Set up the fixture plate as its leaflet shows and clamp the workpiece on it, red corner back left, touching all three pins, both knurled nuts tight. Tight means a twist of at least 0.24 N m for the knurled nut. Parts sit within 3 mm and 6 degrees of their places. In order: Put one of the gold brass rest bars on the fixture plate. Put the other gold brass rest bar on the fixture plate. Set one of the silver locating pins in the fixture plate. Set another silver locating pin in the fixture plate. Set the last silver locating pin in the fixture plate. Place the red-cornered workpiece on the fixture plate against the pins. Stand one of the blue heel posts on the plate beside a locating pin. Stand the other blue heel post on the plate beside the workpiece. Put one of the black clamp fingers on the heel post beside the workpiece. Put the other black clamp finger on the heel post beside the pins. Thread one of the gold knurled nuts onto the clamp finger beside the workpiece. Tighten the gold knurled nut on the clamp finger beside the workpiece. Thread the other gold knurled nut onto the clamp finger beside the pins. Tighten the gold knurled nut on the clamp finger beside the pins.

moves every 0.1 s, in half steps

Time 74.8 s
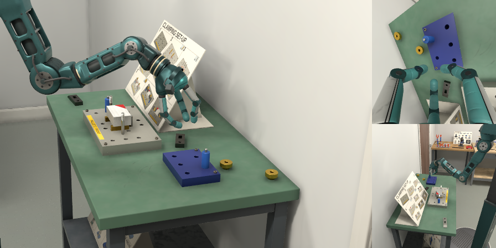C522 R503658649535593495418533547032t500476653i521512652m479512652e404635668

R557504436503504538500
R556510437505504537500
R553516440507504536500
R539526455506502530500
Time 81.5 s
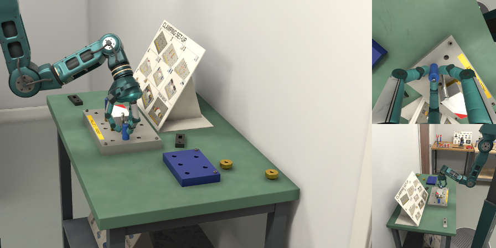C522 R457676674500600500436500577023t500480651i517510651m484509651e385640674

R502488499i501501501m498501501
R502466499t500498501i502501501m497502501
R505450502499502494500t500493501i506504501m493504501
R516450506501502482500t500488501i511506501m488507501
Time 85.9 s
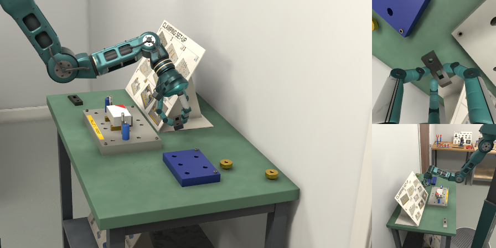C522 R497671688530595504445514583028t500482648i526515652m484509649e408633682

R465448495501492467500m509495495
R446450491499488472500m510495495
R427454488495486483500m510495495
R423468487493488503500m509496495
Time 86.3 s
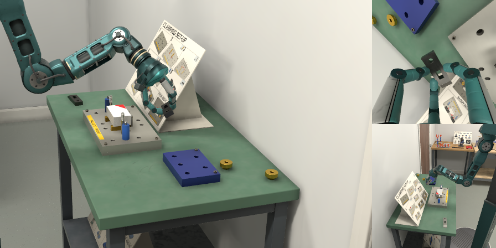C522 R487661687548588506443526578028t500482649i526515653m484509649e391639677

R427484488492490521500t500502499i480489491m509496496
R440494491491490530500m509496496
R447500492491490534500m508496496
R449500493492490536500m508497496
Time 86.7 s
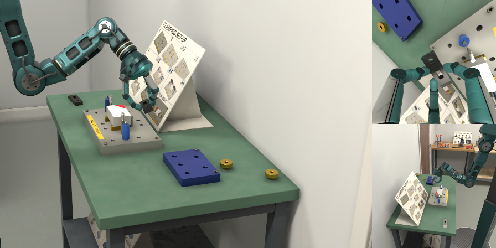C522 R472659684531595503433519571028t500482649i526515653m484509649e388640676

R449500492493490535500m508497496
R449502492493492535500m508497496
R450506491495492535500m508497496
R463514494497494528500m508497496
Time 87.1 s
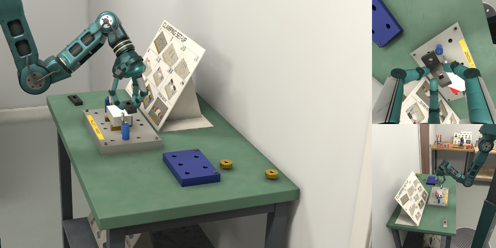C522 R460660682505600500425504566028t500482649i526515653m484509649e391639677

R479518496497496519500m508497496
R491512499498498510500m508497496
R497504499500498504500m508497496
Rm508497496
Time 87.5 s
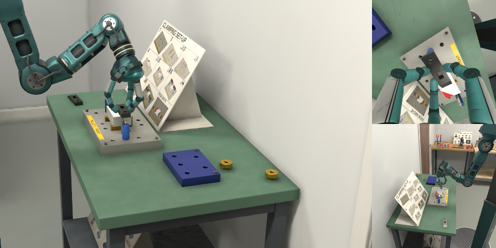C522 R457663682496600499423498564028t500482649i526515653m484509649e391639677

R500498500m508497496
Rm508497496
R501500502498500501500m508497496
R503502503497498503500m509497496
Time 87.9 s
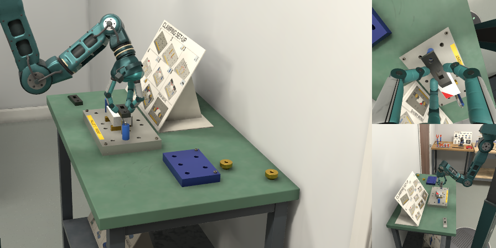C522 R457663682496600498423498564028t500482649i526515653m484509649e392639677

R503504503m509497496
R501506502m509497496
R498508501m508497496
R497508499m508497496
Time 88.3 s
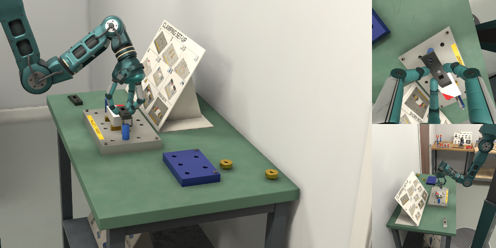C522 R457665682495600497423497563028t500482649i526515653m484509649e392639677

Rm508497496
R500500500m509497496
Rm509497496
Rm509498496
R500500500m509498496
R500506500m509498496
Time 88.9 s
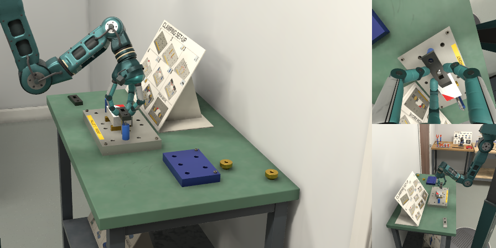C522 R457665682495600497423498563028t500482649i526515653m484509649e391639677

R500514500m509498496
R499514498m509498496
R499512498m509498496
R500510500m509498496
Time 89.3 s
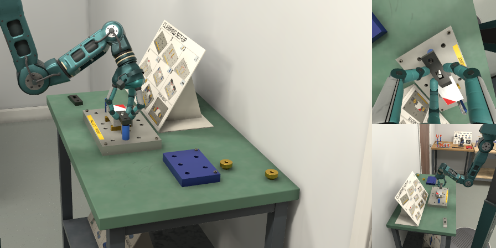C522 R457669682495600497423498563028t500482649i526515653m484509649e390639677

R498508501t500502499i485491494m507498497
R498504501t500501499i495497498m502499499
Rt500499500i501500500m499500500
Rt500498500m499501500
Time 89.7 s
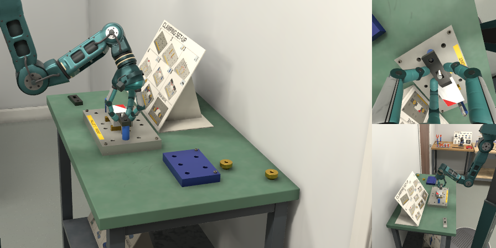C522 R457670682495600497423498563030t500481649i528516653m483510649e390639677

Rt500498500i501501500m498501500
Rt500497500i501501500m498501500
Rt500493501i503502500m493504501
R500500500t500490503m490506502
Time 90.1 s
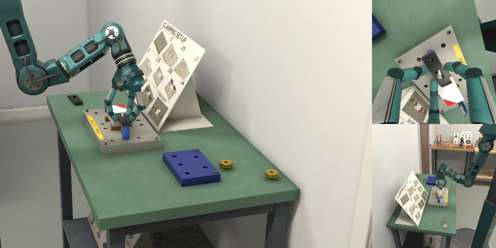C522 R457669682495600497423498563039t500476649i530517653m479512650e390639677

Rt500491503i501501500m490506503
Rt500494502i499499499m494503502
Rt500497501
hold
Rt500498500
Rt500499500
hold
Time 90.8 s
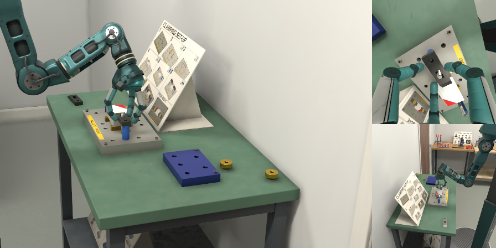C522 R457670682495600497423498563050t500467652i529517652m472516652e390639677

R500496500t500499500m499501500
R497478503501500493500
R493458509503500486500
R481458526508498477500
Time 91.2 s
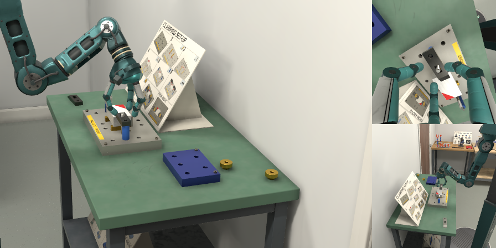C522 R457664684502600499423502563051t500466652i529517652m471517652e389640677

R468468542513498468500
R461482551515498465500
R462490553518498466500
R462494553521496467500
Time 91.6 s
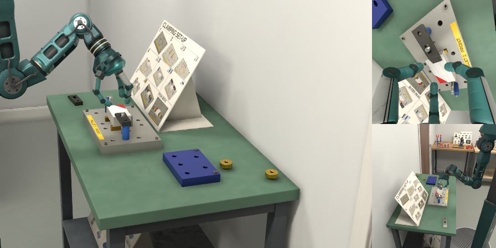C522 R449660695528596511424515563051t500466652i529517652m470517652e374642672

R465496554522496469500
R465500554525496472500
R465502554528496475500
R464502553531494476500
